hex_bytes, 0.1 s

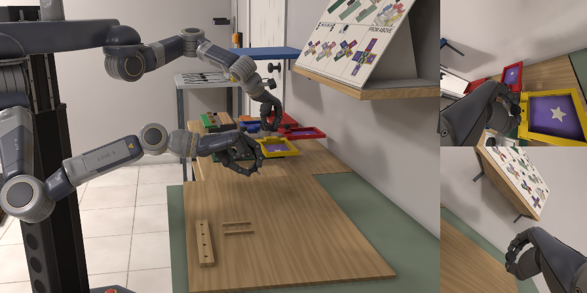R 68 355 949, 69 72 -8, 72 -68 10, 18, tips 15 29 124, 24 62 125, 6 62 125, -10 43 56, -22 42 51. L 165 388 1424, 0 100 1, -78 0 -63, 18, tips 13 -29 124, 23 -62 125, 6 -63 125, -10 -43 56, -22 -42 51. Base. Camera 517, -1 31 95, 100 2 0

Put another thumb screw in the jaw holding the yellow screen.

800800800800800800F6A8008008008008008008008008008008008008008008008057F880D7F480980EF62800800800800800800800800800800800800800800800800800800
